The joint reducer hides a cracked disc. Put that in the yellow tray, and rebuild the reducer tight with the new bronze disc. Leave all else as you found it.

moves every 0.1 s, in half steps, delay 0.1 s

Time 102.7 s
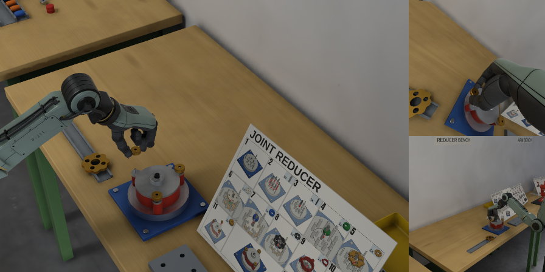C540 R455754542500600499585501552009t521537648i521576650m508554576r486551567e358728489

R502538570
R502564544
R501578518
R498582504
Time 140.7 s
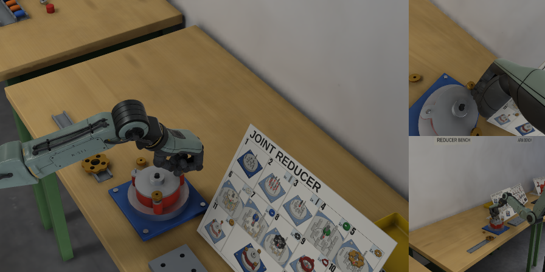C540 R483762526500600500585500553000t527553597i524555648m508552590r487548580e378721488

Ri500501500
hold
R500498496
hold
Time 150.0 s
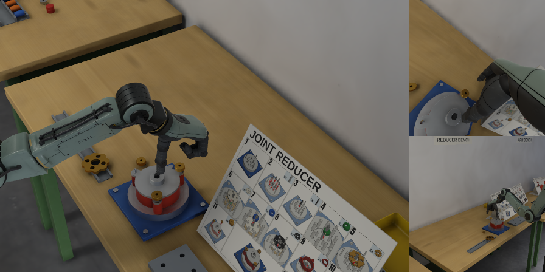C540 R483753530500600500585500552067t519496649i519611652m508552590r487548580e381720490

R492516508t500510500i500496499
R498510502t500510500i500493500
R500504500t500511500i500490500
Rt500511500i500490500
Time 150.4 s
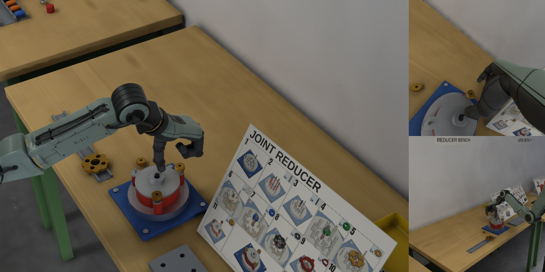C540 R482755531500600500585500552051t519509649i519604650m508552590r487548580e378721490

Rt500510500i500490500
Rt500510500i500490500
Rt500509500i500489500
Rt500508500i500495500
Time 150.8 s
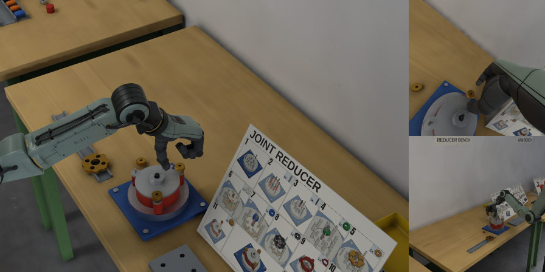C540 R482755531500600500585500552031t519522649i519591650m508552590r487548580e378721490

Rt500502500i500495500
Rt500503500
Rt501508498i501490498m500500498r500500499
R500502500t500501500i500499500m500500499r499500500
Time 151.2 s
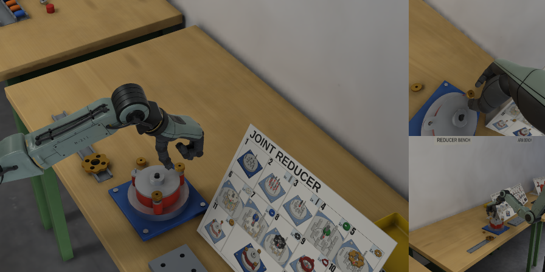C540 R482755531500600500585500552022t519527649i520585650m508552590r487548580e378721490

R500510502t500499500
R500520504m500500501r500500501
R500524502
R500524500
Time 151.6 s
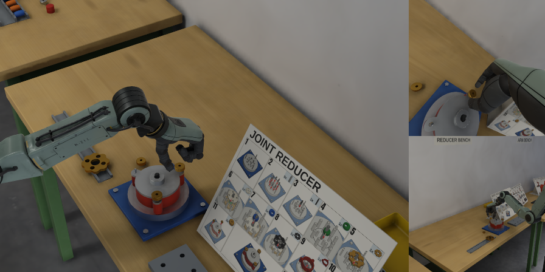C540 R482758532500600500585500552021t520528648i520584650m508552589r486548580e378721490

hold
R500504500
hold
Rt500503500i500497500
Rt500507500i501493500
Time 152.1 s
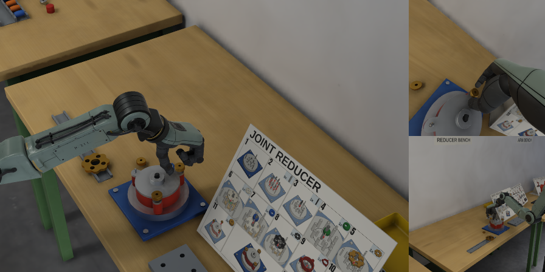C540 R482761532500600500585500552021t519528648i520584650m508552589r487548580e377721490

Rt500510500i501490500
Rt500510500i501490500
Rt500502499i500497499r500500499
Rt501506498i501494498m500500497r500500497
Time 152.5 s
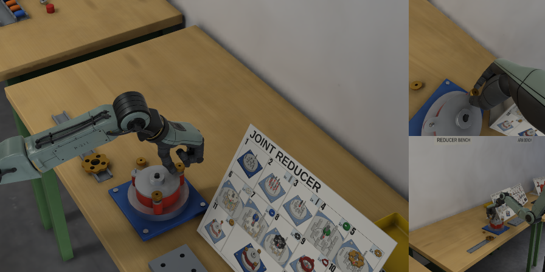C540 R482761532500600500585500552009t519536649i521576651m508552589r487548580e377721490

Rt501510496i502490496m500500496r500500496
Rr500500496
Rt501512497i502489497m500500496r500500497
Ri501489497m500500496r500500497
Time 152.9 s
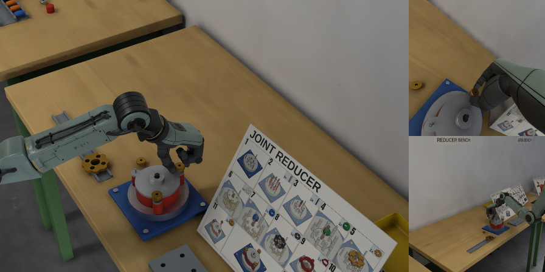C540 R482761532500600500585500552008t520536648i522575649m508552586r487548575e377721490

Rm500500496r500500497
Rm500500496r500501497
Rm500500496r500501497
R500498500
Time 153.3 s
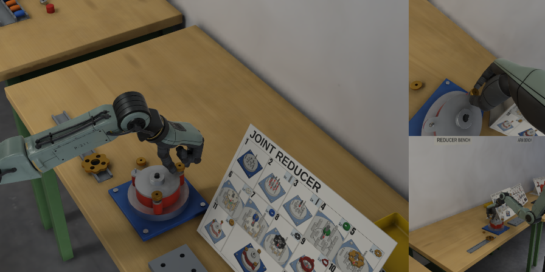C540 R482761532500600500585500552008t520537648i521575649m508552580r487549571e377721490

R500494500m500501497r500501497
R500486500
R500478500
R500476500m500501499r500502499
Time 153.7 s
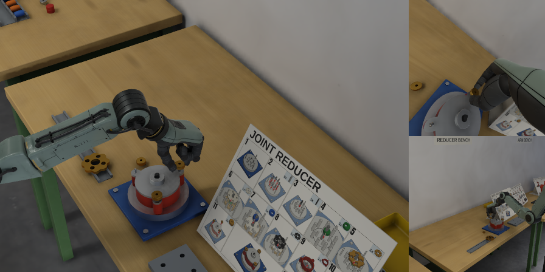C540 R482759532500600500585500552008t520537648i521575650m508553577r487550568e377721490

R500478500
R500484500
hold
hold
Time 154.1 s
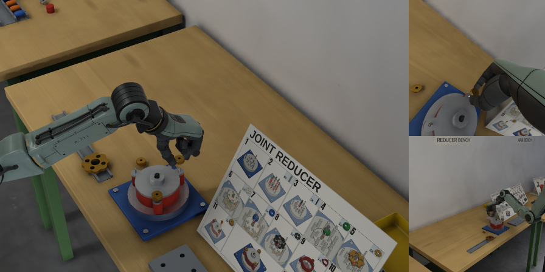C540 R482755532500600500585500552009t520537648i521575650m508554576r487552567e378721491

hold
R494500506
R483498517
R468496534
R455496550
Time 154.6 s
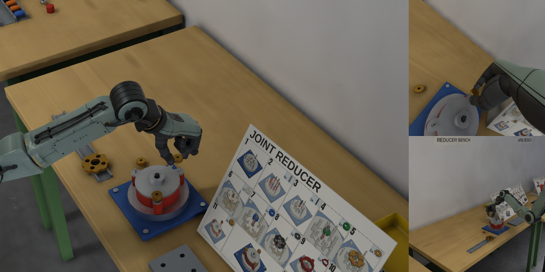C540 R480755534500600500585500552009t520537648i521575650m508554576r487552567e377721491

R439496567
R426494580
R419494588
R419496588
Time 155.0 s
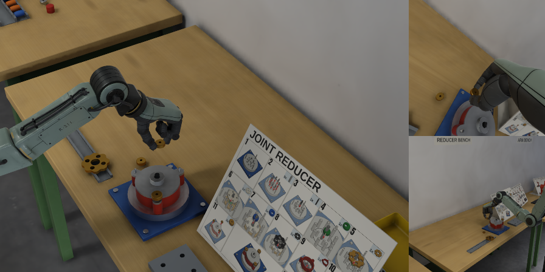C540 R467754548500600500585500552009t520537648i521575650m508554576r487552567e369724495

R430510575
R445528559
R464554538
R481572521
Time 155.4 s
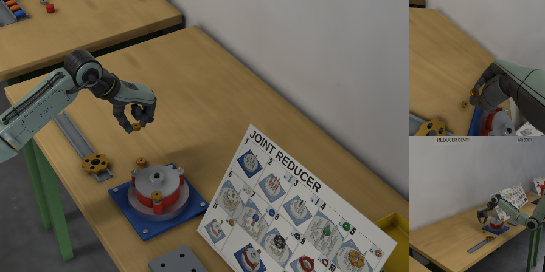C540 R451756565500600499585500552009t520537648i521575650m508554576r487552567e362726498

R492580508
R498576502
R502562500
R502546498
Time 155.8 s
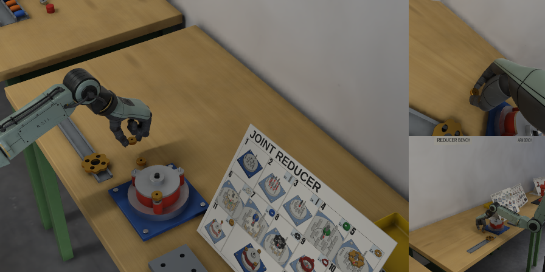C540 R449773568499600499585501552009t520537648i521575650m508554576r487552567e358727497

R500530498
R500518498t500508498i501492498
R500508498t500503499i500497499
Rt500499500i500501500
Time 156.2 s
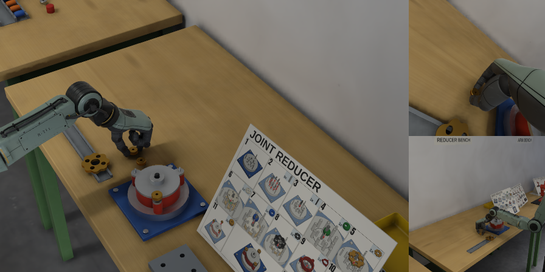C540 R449780568500600499585501552009t520537648i521575650m508554576r487552567e357727496

hold
Ri500501500
Rt500499500i500501500
Rt500498500i499504500
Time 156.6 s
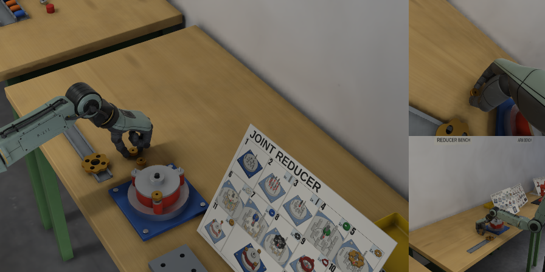C540 R449780568500600500585500552011t520535648i521576650m508554576r487552567e357727496

Rt500497500
Rt500498500i499504500
Rt501500500
Rt500501500
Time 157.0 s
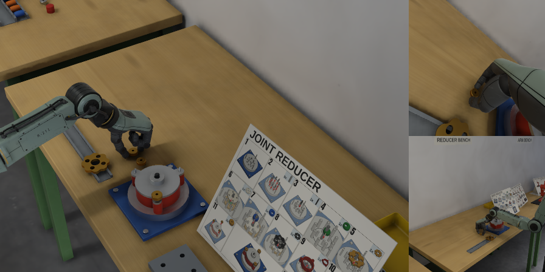C540 R449780568500600500585500552016t519532648i520579649m508554576r487552567e357727496

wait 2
R500490500t500497500i499505501m500499504r500498504
R500476500t500496500i499507501m500499507r500499506
R500454498i500503500m500500507r500499506
R502432494m500501505r500499506
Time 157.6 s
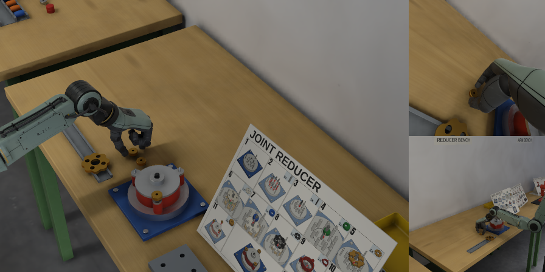C540 R449778568500600500585500552019t519530648i520584650m508553580r487551571e357727496

R507416480t500499500m500500503r500498505
R514412463i500499500m500500503r500498505
R521424435
R531442409m500500503
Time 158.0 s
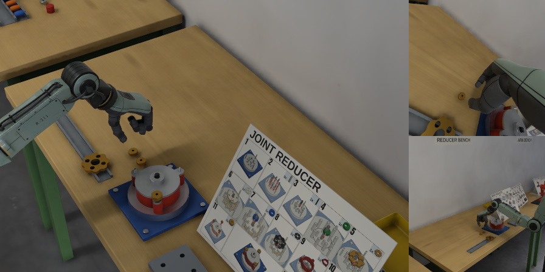C540 R450761563500600500585500552021t519529648i520585650m508553585r487549578e359727496

R538468392
R540488382
R540498376m500499502
R540500378
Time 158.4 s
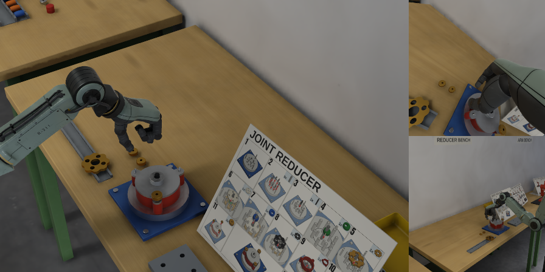C540 R458753540500600500585500552021t519529648i520584650m508553588r487548580e361727490

R536500388
R533500402
R526502423
R519504445
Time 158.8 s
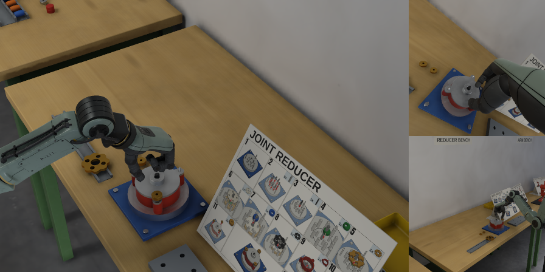C540 R466753515500600500585500553021t519529648i520584650m508552590r487548580e364727483

R510510470
R503516488
R500512498
hold
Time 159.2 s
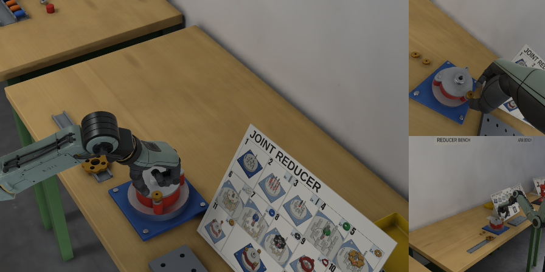C540 R468754508500600500585500552021t519529648i520584650m508552590r487548580e365727481

hold
hold
R500500500
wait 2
R500512500
